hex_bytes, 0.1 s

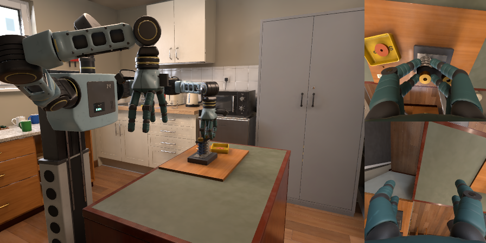R -86 109 612, 0 100 0, 27 0 96, 112, tips 19 -66 131, 19 66 131, -19 66 131, -19 -66 131. L 123 266 1103, 0 100 0, -41 0 -91, 15, tips 19 17 130, 19 -15 129, -19 -18 131, -19 18 131. Base. Camera 1253, 0 18 98, 100 1 0

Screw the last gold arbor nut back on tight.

8008008008008008000008008008008008008008008008008008008007FD8217FF80D7F7A35FFF8007947B980089378A80089A77F800768780800800800
